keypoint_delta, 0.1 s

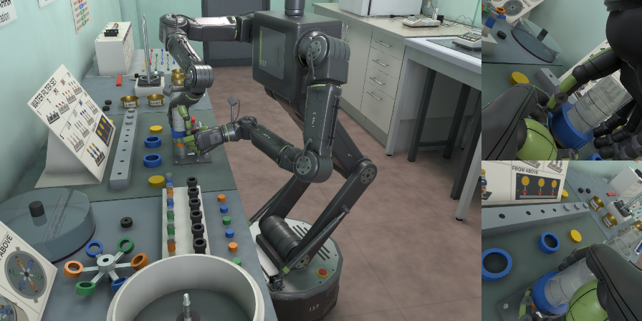R -196 520 1202, -1 100 0, -64 -1 76, 68, tips 15 5 124, 21 88 126, 4 88 126, -12 88 121, -28 90 109. L -193 550 1200, -88 22 42, 43 0 90, 29, tips 15 -18 125, 15 -78 125, 6 -45 62, -10 -43 56, -22 -42 51. Base. Camera 1409, 0 47 88, 100 -1 0

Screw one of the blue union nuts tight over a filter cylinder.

R500500500497501504503501497t500500500i500500500m500500500r500500500l501499500 L500500500494500486507500513t502482497i502518497m500501501r500500500l500500500 B500500500
